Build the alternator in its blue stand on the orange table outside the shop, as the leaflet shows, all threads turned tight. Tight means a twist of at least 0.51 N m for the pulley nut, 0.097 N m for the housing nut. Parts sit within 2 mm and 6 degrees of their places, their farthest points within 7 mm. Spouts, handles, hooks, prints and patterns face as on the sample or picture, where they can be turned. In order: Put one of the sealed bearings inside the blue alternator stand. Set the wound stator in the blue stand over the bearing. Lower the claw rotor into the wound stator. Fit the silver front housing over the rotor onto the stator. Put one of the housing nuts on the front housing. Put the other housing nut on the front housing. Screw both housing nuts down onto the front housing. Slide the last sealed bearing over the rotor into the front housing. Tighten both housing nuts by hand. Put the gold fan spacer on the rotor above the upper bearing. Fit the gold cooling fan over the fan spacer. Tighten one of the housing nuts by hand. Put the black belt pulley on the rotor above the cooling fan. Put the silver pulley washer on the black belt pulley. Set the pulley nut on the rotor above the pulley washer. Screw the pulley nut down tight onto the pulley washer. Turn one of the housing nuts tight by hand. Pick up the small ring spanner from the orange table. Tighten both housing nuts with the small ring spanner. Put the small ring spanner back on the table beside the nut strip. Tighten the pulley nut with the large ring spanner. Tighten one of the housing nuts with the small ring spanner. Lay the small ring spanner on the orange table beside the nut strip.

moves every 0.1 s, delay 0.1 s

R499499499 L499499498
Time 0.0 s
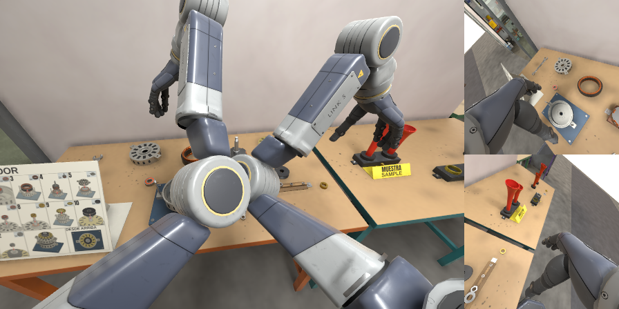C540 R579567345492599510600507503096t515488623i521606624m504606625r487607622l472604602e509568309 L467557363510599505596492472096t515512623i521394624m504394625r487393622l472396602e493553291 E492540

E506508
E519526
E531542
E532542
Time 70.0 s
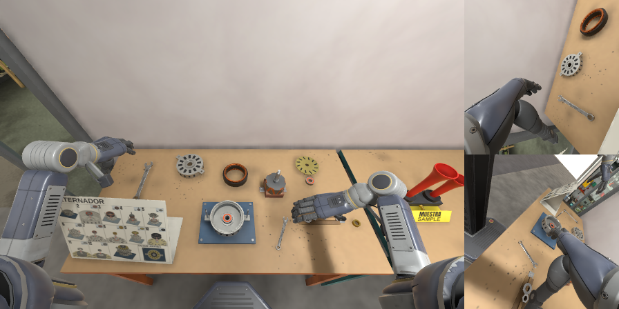C550 R574659309500600502400500498096t515464606i521630607m504630609r488631604l469625583e595622239 L404626345465591520450500413096t515512623i521394624m504394625r487393622l472396602e396614246 E500550

R462510537507510498500
R461512538507509498500
R462514537507508499500
R462514537507508499500
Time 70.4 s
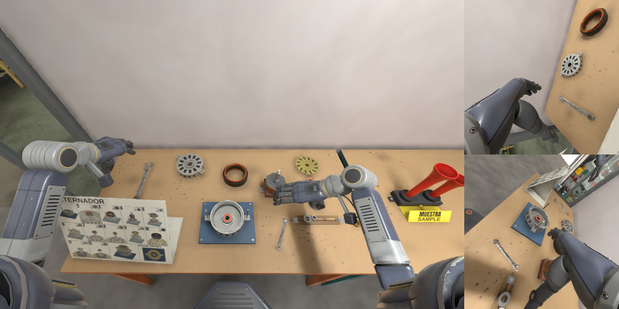C550 R559662325504599511401502512096t515464606i521630607m504630609r488631604l469625583e590625246 L404626345465591520450500413096t515512623i521394624m504394625r487393622l472396602e396614246 E500550

R463514537507508498500e494500524
R463514538507508498500e495498527
R463514538507508499500e492497529
R462514538507508499500e489496531
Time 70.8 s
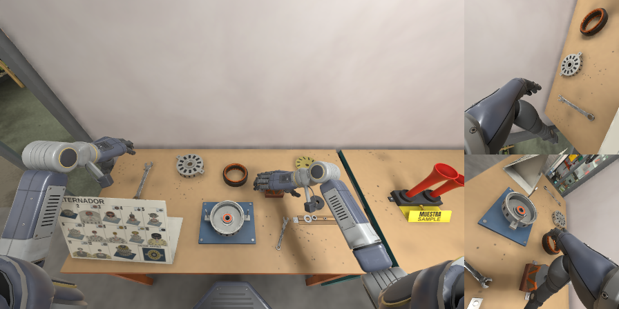C550 R542668341508598519403503524096t515464606i521630607m504630609r488631604l469625583e587625256 L404626345465591520450500413096t515512623i521394624m504394625r487393622l472396602e396614246 E500550

R462514538508508498500e487495533
R462514538508508498500
R462514538507508499500
R463514538507508499500
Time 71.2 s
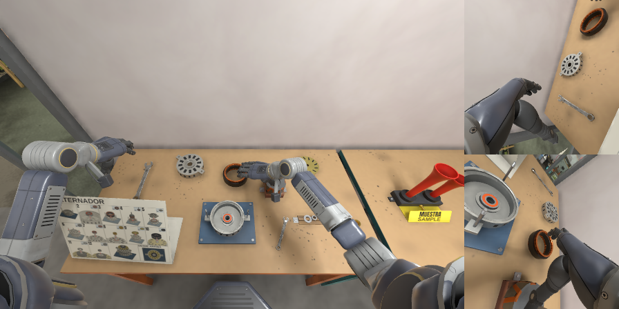C550 R526674358513596526407503536096t515464606i521630607m504630609r488631604l469625583e582623271 L404626345465591520450500413096t515512623i521394624m504394625r487393622l472396602e397614246 E500550

R463515537508509498500
R464516536509509498500
R473516526507506499500
R484515515504503500500
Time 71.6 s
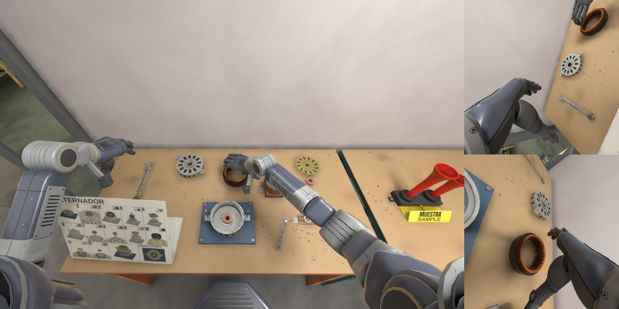C550 R510681375520592533412501548096t515464606i521630607m504630609r488631604l469625583e569618286 L404626345465591520450500413096t515512623i521394624m504394625r487393622l472396602e397614246 E500550

R495509506
R500503501
R502500499501500500500
hold
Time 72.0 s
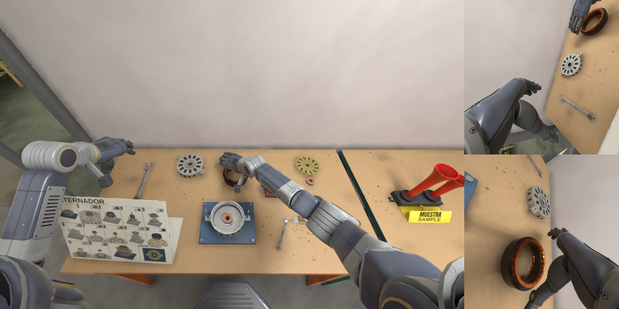C550 R506686379521591536413500550096t515464606i521630607m504630609r488631604l469625583e563617289 L404626345465591520450500413096t515512623i521394624m504394625r487393622l472396602e397614246 E500550

R501499499
hold
hold
hold
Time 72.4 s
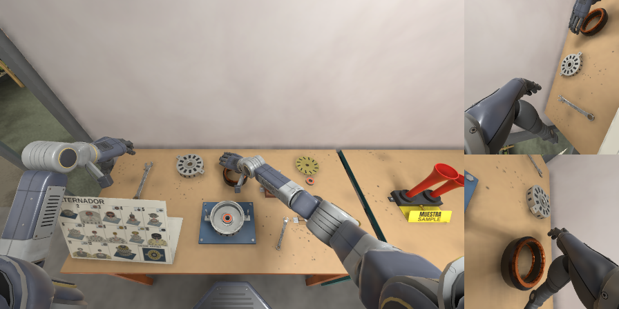C550 R506686379521591536413500550096t515464606i521630607m504630609r488631604l469625583e563617289 L404626345465591520450500413096t515512623i521394624m504394625r487393622l472396602e397614246 E500550

R501498499
hold
hold
hold
R502510499500501500500
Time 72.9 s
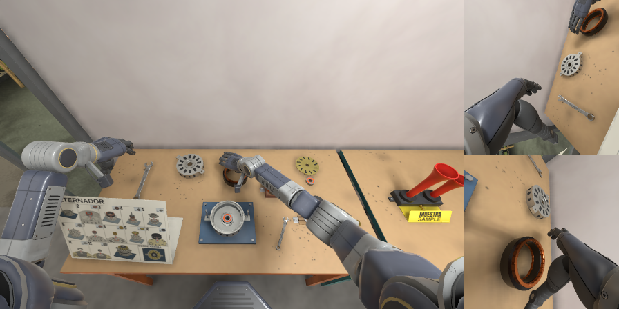C550 R506686379521591536413500550096t515464606i521630607m504630609r488631604l469625583e563617290 L404626345465591520450500413096t515512623i521394624m504394625r487393622l472396602e397614246 E500550

R502520499
R501524498
R501521499
R501516499
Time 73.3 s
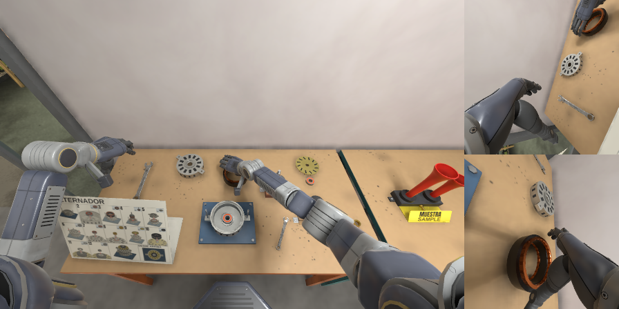C550 R506693379521591536414500551096t515464606i521630607m504630609r488631604l469625583e560616290 L404626345465591520450500413096t515512623i521394624m504394625r487393622l472396602e397614246 E500550

R501510498
R501505498
hold
hold
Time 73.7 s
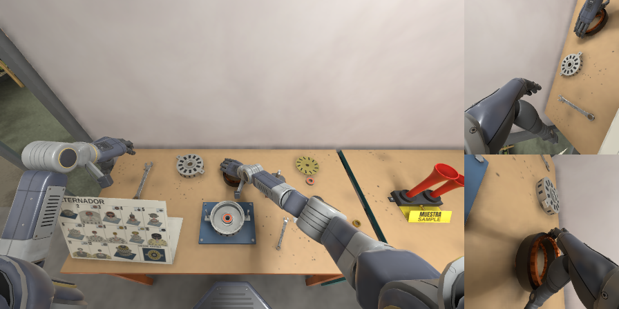C550 R506698379521591536414500551096t515464606i521630607m504630609r488631604l469625583e556616291 L404626345465591520450500413096t515512623i521394624m504394625r487393622l472396602e397614246 E500550

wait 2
Ri500495504m500496504r500495504l501496505
Rm500495504r500494505
Ri500495504m500495504l502496505
Ri500495504m500495504r500495504l502495505
